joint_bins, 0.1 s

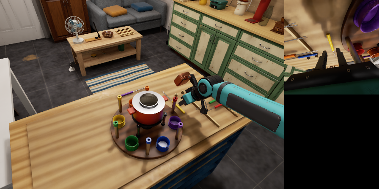R joints 9 -13 119 4 45 -8, 616 -74 81, 50 -3 -87, 6 100 0, 30. Camera 223 486 726, 59 -43 -68, -57 -82 3

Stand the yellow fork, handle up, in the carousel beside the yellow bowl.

128 128 130 128 126 128 70
